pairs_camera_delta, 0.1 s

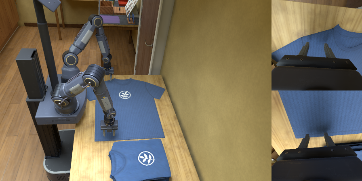R -182 298 1411, -9 75 65, 99 -1 15, 52. L -257 -102 1862, -9 76 65, 99 -2 16, 52. Base. Camera 1206, 9 -75 -65

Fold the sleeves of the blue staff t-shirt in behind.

R: position x=-1 y=+4 z=+3 | L: position x=-1 y=+3 z=+3
